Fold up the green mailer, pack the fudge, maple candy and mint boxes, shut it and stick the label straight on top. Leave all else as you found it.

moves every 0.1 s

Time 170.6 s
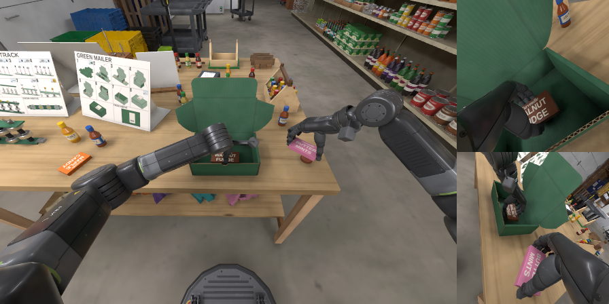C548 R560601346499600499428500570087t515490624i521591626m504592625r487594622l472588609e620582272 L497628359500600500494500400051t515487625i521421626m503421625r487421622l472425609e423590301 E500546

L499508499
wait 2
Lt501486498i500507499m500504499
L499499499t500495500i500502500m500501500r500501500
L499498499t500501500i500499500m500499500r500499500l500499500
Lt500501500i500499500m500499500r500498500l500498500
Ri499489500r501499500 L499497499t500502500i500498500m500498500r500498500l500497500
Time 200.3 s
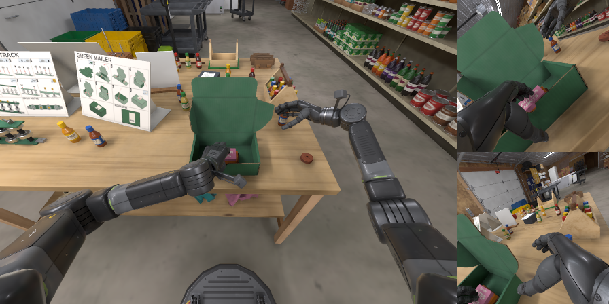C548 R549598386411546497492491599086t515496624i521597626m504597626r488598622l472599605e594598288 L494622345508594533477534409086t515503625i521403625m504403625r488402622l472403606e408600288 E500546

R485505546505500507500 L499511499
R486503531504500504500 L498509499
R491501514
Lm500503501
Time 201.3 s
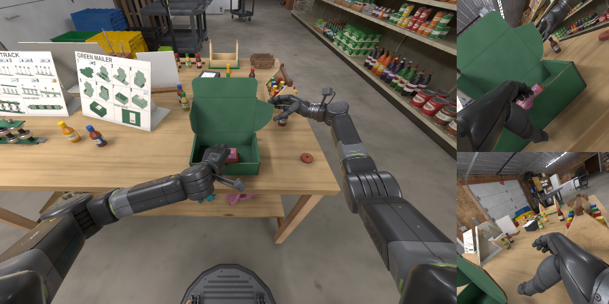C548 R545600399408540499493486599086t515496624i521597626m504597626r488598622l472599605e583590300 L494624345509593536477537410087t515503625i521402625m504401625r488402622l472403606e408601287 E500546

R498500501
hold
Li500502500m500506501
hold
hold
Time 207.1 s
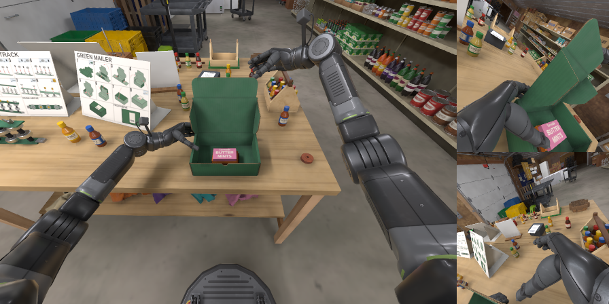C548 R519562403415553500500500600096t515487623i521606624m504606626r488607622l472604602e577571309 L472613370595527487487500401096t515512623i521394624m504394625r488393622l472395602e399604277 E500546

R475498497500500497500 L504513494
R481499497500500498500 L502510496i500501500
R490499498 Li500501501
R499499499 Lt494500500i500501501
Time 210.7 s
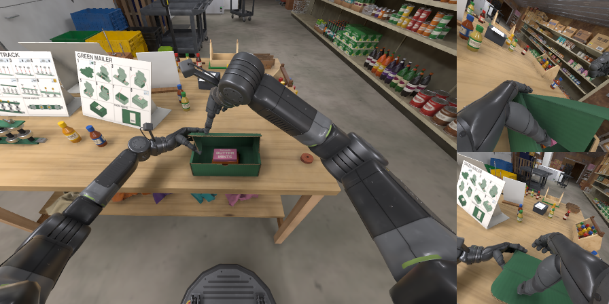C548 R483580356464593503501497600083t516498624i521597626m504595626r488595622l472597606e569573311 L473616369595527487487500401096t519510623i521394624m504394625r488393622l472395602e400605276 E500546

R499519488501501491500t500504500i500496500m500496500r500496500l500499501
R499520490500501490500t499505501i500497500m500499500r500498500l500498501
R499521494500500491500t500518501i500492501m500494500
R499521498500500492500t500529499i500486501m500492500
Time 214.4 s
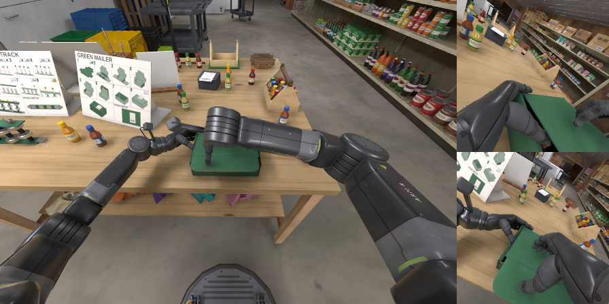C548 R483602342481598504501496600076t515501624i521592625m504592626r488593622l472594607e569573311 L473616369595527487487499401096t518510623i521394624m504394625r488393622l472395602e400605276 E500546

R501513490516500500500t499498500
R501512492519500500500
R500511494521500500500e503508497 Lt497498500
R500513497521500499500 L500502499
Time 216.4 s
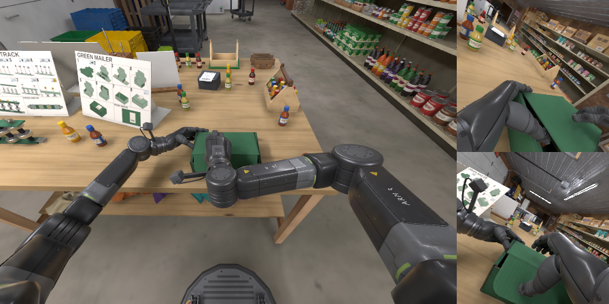C548 R483606346482583552501447585081t514496624i521592625m504592626r488593622l472594607e571579309 L473616369595527487487500401096t518508623i521394624m504394625r488393622l472395602e401605277 E500546

R502487514485501500500t499509501 Lt494500499
R502487514484501501500t500510501 Lt494501499
R501490512487500501500t500512501e501487503
Rt500513501
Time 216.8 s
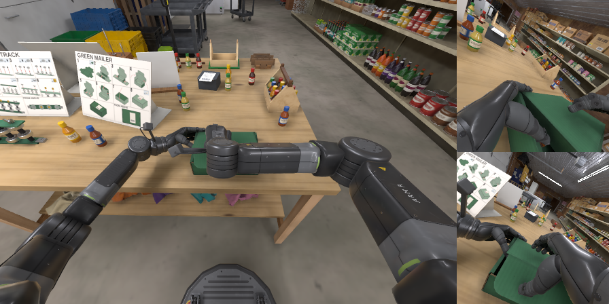C548 R483603350481592534501465594080t514497624i521592625m504592626r488593622l472594607e571575310 L473616369595527488487500401096t518508623i521393624m504394625r488393622l472395602e401606277 E500546

R502496504499500500500t500513501
Rt501513501
R502498503501501500500t501513501
Lt494501499i500502501l501501501
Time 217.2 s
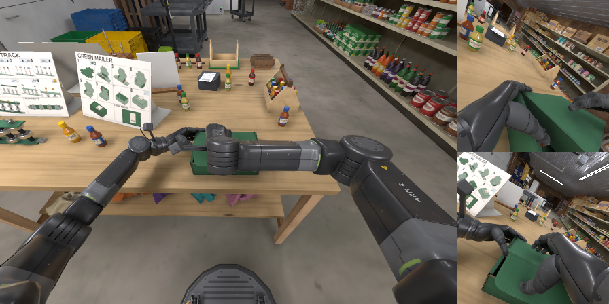C548 R483603350481592534501466594076t515501624i521592625m504592626r488593622l472594607e572574311 L473616369595527488487500401096t518508623i521393624m504394625r488393622l472395602e401606277 E500546

hold
Li500503501
Lt494501499
Lt494501499
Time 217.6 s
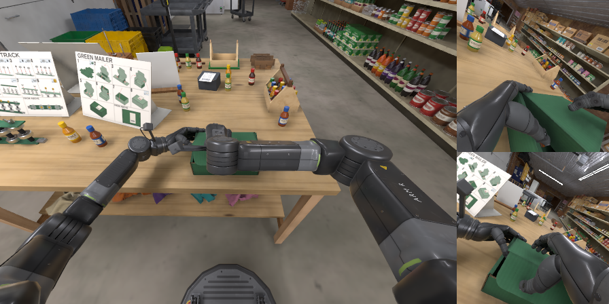C548 R483603350481592534501466594075t515502624i521592625m504592626r488593622l472594607e571574310 L473616369595527488487500401096t518509623i522394624m504394625r488393622l472396602e401605277 E500546

Lt494501499
R501499502500500500500 Ll500499500
R501500506496500500500 Lt494501499
R502500511492499501500t501508501
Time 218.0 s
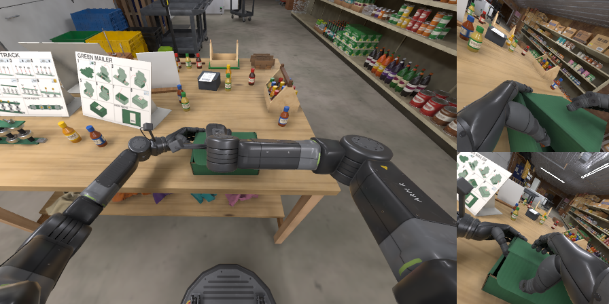C548 R483603351481594530500470595074t515503624i521592625m504592626r488593622l472594607e571573311 L473616369595527488487500401096t518510622i522395624m504394625r488393622l472396602e401605277 E500546

R502501514490499501500 Lt494501499i499502500
R502500515491499500500 Ll499499500
R501501514492500500500t500508501 Lt494501499
R501501513494500500500 Lt494501499i499501500
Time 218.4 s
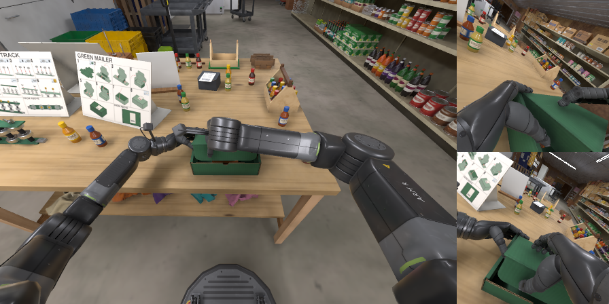C548 R483604355481597517499483598075t515502625i521592625m504592626r488593622l472594607e571572311 L473616369596527488487500401096t517510622i521396625m504394625r488393622l472396602e401605277 E500546

R501501509496501500500t500508500 Li499500500
Lt496502499
Lt495501499
R501498502501500501500 Li499500500
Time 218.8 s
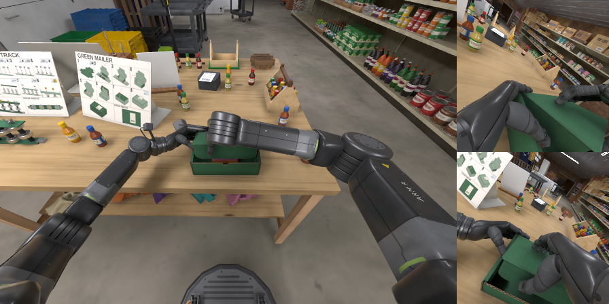C548 R483605356481597514499486599076t516502624i521592625m504592626r488593622l472594607e571572311 L473616369596527488487500401096t517510622i521395624m504394625r488393622l471395602e401606277 E500546

Rt499508501 Lt495502499i499500500
Lt497502499
R501500501 Lt495502499
R501505500502500500500 Lt494502499
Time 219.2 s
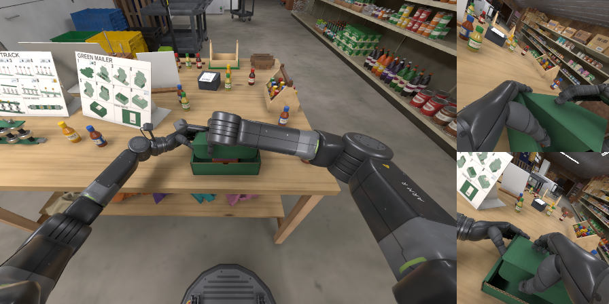C548 R483605356480597514499485599076t515501625i521592625m504592626r488593622l472594607e571572311 L473616369595527488487500401096t518510622i521394624m504394625r488393622l471395602e401606277 E500546

R501509499504500500500
R501509497507501500500t500508500 Lt495503498
R501507497508501500500e502504499
R501504498t500507500 Lt499503498
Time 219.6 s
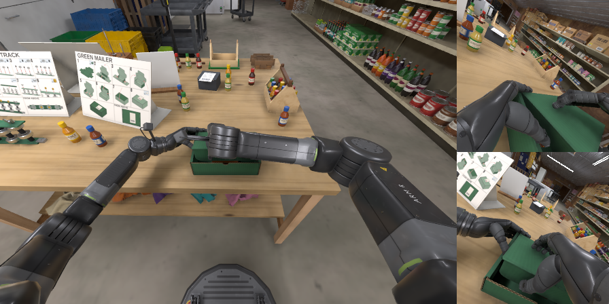C548 R483608355481596522499477597075t515503624i521592625m504594625r488593622l472594607e571574310 L473616369595527488487500401096t517510622i521394624m504394625r488393622l471395602e401605277 E500546

Rm500498500
Lt499504499
Rt500505501m500497500 Lt498503499
Rt500503501i500502500m500499500r500502500l500501500 L500501498t493501499
R501500500499500500500t500496501i500508500m500505500r500507500l500506497 L500498498t494499500
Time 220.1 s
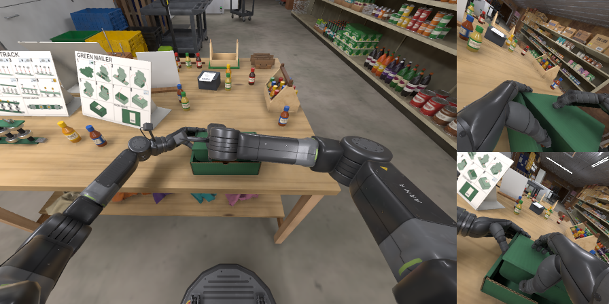C548 R483608355481596522499477597076t515502625i521593625m504594625r488593622l472595607e572574310 L473616369595527488487500401096t518511622i521394624m504394625r488393622l471395602e401605277 E500546

R501500499496500500500t500491500i500512499m500513500r500512500l500509495 L499493499500502501500t496499500
R501501499494500500500t501490498i500510498m500515499r500508500l500507496 L496492501500506501500
R501500499494500500500t501494498i500505499m500508499r500507500l499506497 L494491503500511500500
R501500498494500500500t500496499m500501500l499505497 L493492504500515499500t502499501i501500500
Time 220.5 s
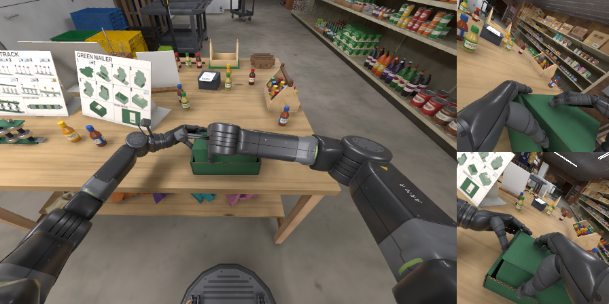C548 R483609354481597516499484599096t516490623i521605624m504608625r488605622l473600604e572574310 L472614369594528480480500402096t515511622i520395624m504394625r488393622l471395602e402603280 E500546

R501499497494500500500 L493493503501516500500t497498501
R501501496493500500500 L495495501501511500500t498499500i501499500
R501504496492500500500 L498497500t502501500
R501506496491500500500m500496501 L500499499500501500500t499502500
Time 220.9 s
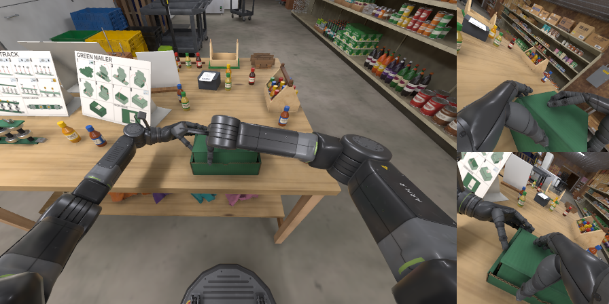C548 R483609353481598507499492600096t515488623i521606624m504609625r488608622l473601604e571573310 L469612369590527466465500406096t515509622i521395624m504394625r488393622l471395602e406600286 E500546

R500506497491500500500 Lt500503501
R500506497490500500500m499495501
R500506497491500500500 Lt498501500
R501504497494500501500m499494501 Lt501500500
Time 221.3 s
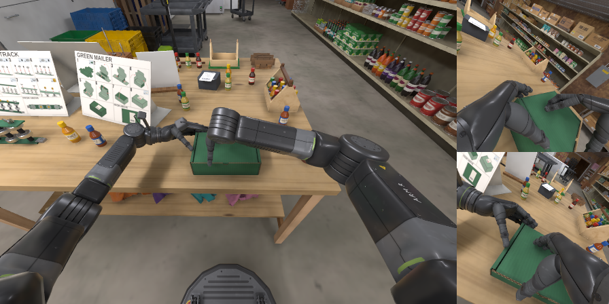C548 R483611352481598497499503600096t515488623i521606624m504609624r488607622l473601604e569573310 L469612370590527466465500406096t514512623i521394624m504394625r488393622l471395602e406600286 E500546

Lt501500500
Rm500493502
Rm499492502
Rm499491502
hold
Rm499490503
R501504497497500500500m499489503 L500498498
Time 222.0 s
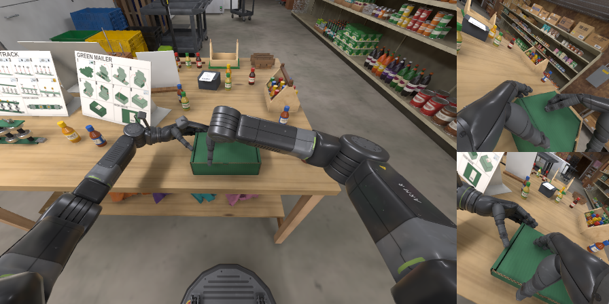C548 R483610352481598496499504600096t515488623i521606624m504609625r488607622l473601604e570574310 L469612370590527466465500406096t515512623i521394624m504394625r488393622l471395602e406600286 E500546

hold
Rm499489502 L501498498
Rm499488502
Rm499487502
hold
R501502496499500500500m499487502 L496497501500500501500
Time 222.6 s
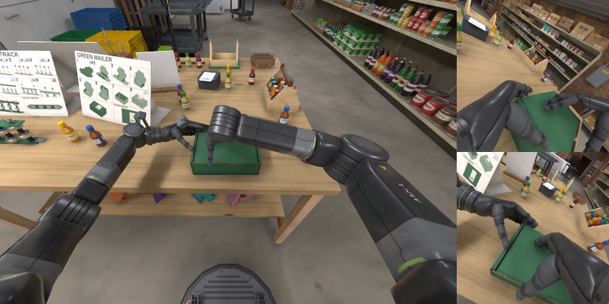C548 R483610352481598496499504600096t515488623i521606624m504607625r488607622l473601604e570573310 L469612369590527466465500406096t515512623i521394624m504394625r488393622l471395602e405600286 E500546

R501496494503500500500 L487492504501499504500
R501492491506500500500 L478486505503498510500
R501489486506500500500m500501500e504495500 L473479500506496519500
R501490480506500500500m501508499 L471476492509495525500
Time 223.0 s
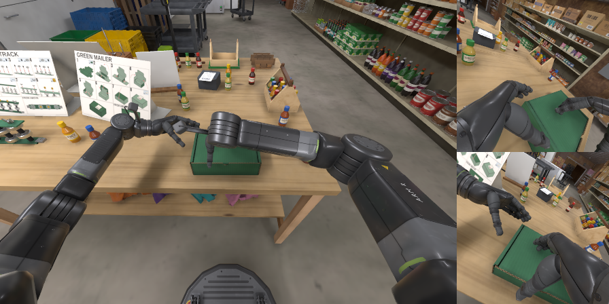C548 R483608348481598503499497600096t515488623i521606624m503598627r488607622l473601604e571573310 L460608370585545471469499405096t515512623i521394624m504394625r488393622l471395602e399595285 E500546

R501492474505500500500m501509499 L469474485510494529500
R501496471504500500500m500507499 L471479475510497528500
R501498472m500503499 L473483464510500526500e458469471
R501501476 L475490453509504524500
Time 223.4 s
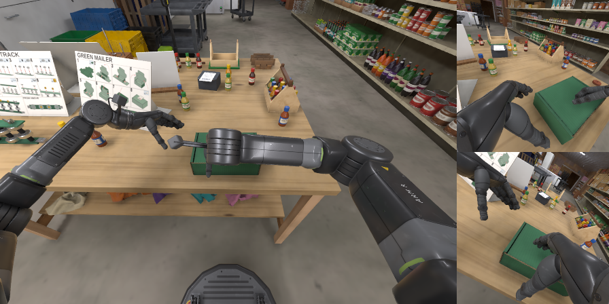C548 R484606338481598508499492600096t515488623i521606624m504606625r488607622l472601604e572574310 L448601360563576483472501404096t515512623i521394624m504394625r488393622l471395602e382583276 E500546

R501505482498500500500 L475492447508506523500
R501507488496500500500 L476492446507506522500
R501508494495500500500 L477493447507506521500
R501508497494500500500e500501499 L477493446507507521500
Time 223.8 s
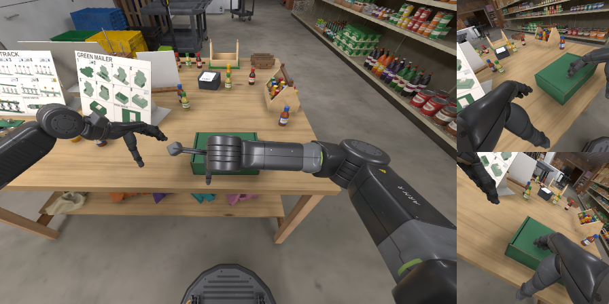C548 R484609334481598503499497600096t515488623i521606624m504606625r488607622l472601604e572576310 L437600339536593488464502407096t515512623i521394624m504394625r488393622l471395602e369571260 E500546

R501507499494500500500 L478493446507507521500
R501506499494500500500 L481494454506505518500
L490497474503503510500
R501501499
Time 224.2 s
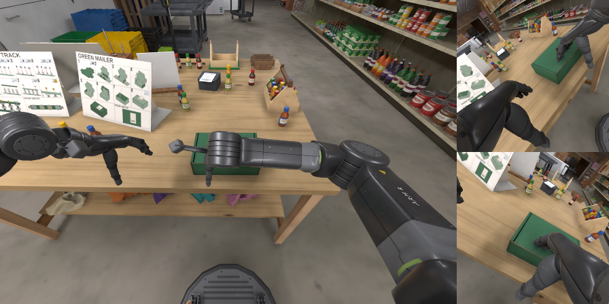C548 R484612334481598497499503600096t515488623i521606624m504608625r488607622l472601604e572577310 L429599325516598494459501409096t515512623i521394624m504394625r488393622l471395602e363559246 E500546

hold
hold
Rm500499501
hold
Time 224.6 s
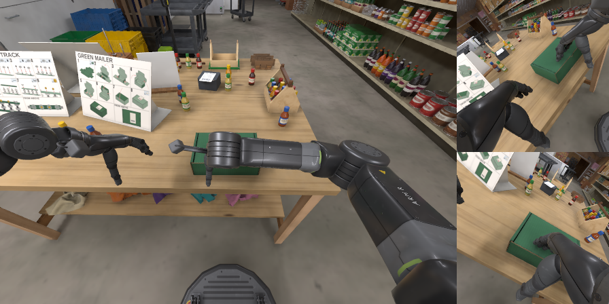C548 R484612334481598497499502600096t515488623i521606624m504607625r488607622l472601604e572577310 L430599325516598493458500409096t515512623i521394624m504394625r488393622l471395602e363559246 E500546

R501500499t500502501i500498501m500499501r500497500l500497502
R503494499t500507501i500493501m500493500r500492500l500492504
R506486500t500512501i500489501m500488500r500488500l500490505
R518481501501498501500t500514501i500488500m500488500r500489500l500490504
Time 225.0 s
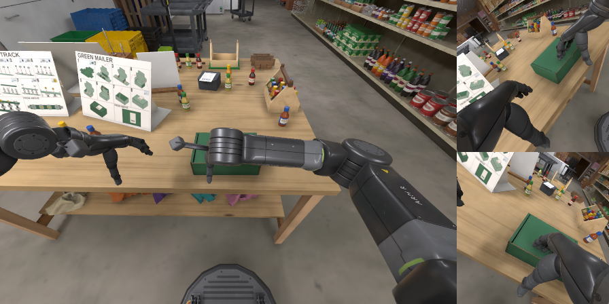C548 R485608334481598497499503600086t515496624i521596626m504598625r488597622l472592608e573576310 L430599325516598493458500409096t515512623i521394624m504394625r488393622l471395602e364559245 E500546

R532481501503496502500i500489500m500487501r500489500l500490502 L502499499500500501500
R545483502504494503500t500504499i500489500m500488500r500489500l500488501e552491485
R552484502504493504500t500503498i500488500m500488500r500489500l500490500e560491477
R555484502504492503500t500508499i500489500m500488500r500489500l500491499e561490471
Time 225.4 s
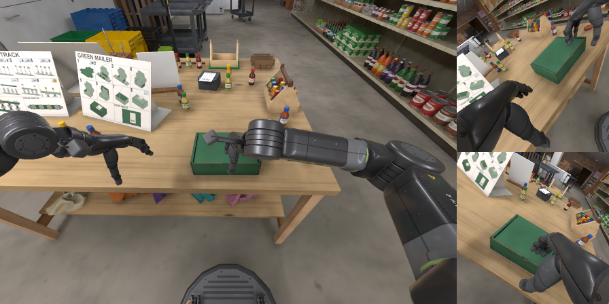C548 R502602335477597501491497600061t515506625i521581626m504582625r488583622l473578610e591572304 L430599325516598493458500409096t515512623i521394624m504394625r488393622l471395602e363560246 E500546

R556485501504492503500t500510500i500488500m500488500r500488500l500497499e560489464 L500499499
R555487500503493502500t500511500i500495500m500489500r500489500l500496500
R556490498503493501500t500511500i500494500m500495500r500495500l500497500
R557494495501492500500t500510500m500497500r500496500
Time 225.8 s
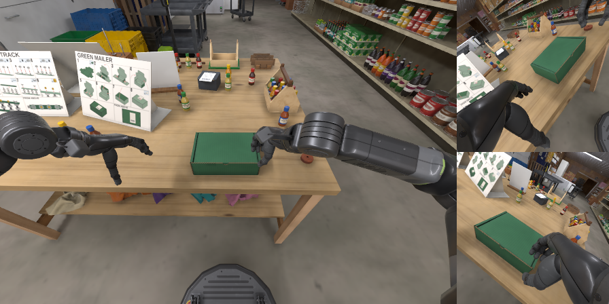C548 R524597335475597503481492598037t515519624i521572626m505571625r488572622l473573609e614568288 L429598325516598493458500409096t515512623i521394624m504394625r488393622l471395602e363559246 E500546

R556498492499491499500t500507499i500493499m500497499
R556500491498491497500t500501500i500499500m499499500
R556502490498491496500t500502500i500499500m500499500
R555502489498492496500t501514497i500494498m500497499
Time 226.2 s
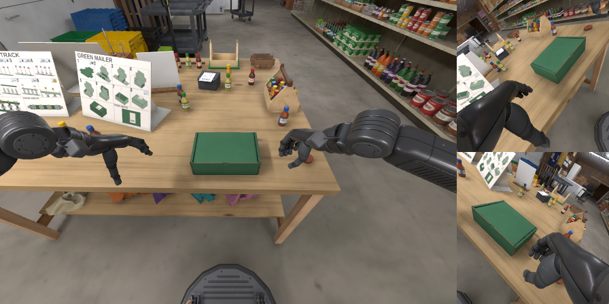C548 R546598331479598498468496595030t515524624i521568625m504569625r488570622l473572609e628562268 L429598325516598493458500409096t515512623i521394624m504394625r488393622l471395602e363559246 E500546

R555503489498492497500t500501500i500501500m500501500
R555502490498491497500m500501500
R554502490498491497500
R536501493499494497500
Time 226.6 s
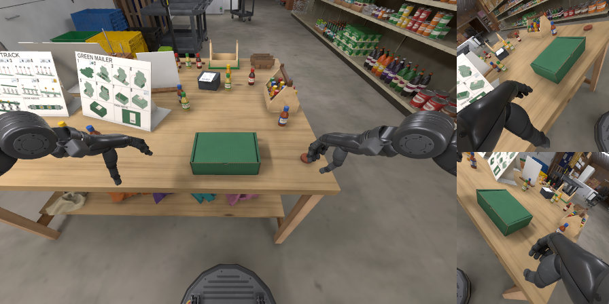C548 R568599327483598493458499591030t515525624i521569625m504569625r488570622l473572609e635556250 L429598325516598493458500409096t515512623i521394624m504394625r488393622l471395602e363559246 E500546

hold
hold
hold
hold
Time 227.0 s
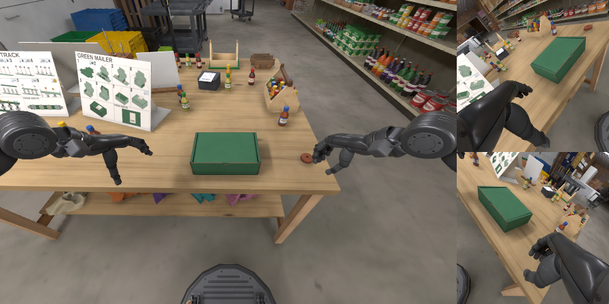C548 R569599327484598493457500590030t515524624i521569625m504569625r488570622l473572609e636555247 L429598325516599493458500409096t515512623i521394624m504394625r488393622l471395602e363559246 E500546

hold
R500500501
hold
hold
R499500501
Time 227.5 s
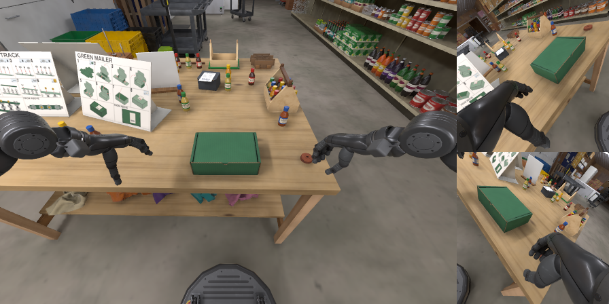C548 R569599327484599493457500590030t515524624i521569625m504569625r488570622l473572609e636555248 L429598325516599493458500409096t515512623i521394624m504394625r488393622l471395602e363559246 E500546

hold
R500500500
B500500498
B501502492
